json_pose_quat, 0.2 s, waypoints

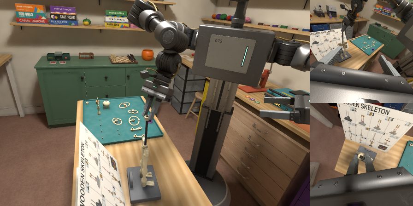R 642 -186 369, 45 -10 -89, -23 -97 -1, 20. L 526 183 467, -13 -95 -28, -99 13 0, 110. Base. Camera 1179 77 726, -81 -36 -45, -44 89 8
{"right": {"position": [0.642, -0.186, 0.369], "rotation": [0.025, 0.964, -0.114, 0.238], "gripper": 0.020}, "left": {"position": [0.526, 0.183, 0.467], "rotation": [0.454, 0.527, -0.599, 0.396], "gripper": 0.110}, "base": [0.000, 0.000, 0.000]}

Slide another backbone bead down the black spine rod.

{"right": {"position": [0.642, -0.187, 0.348], "gripper": 0.010}}
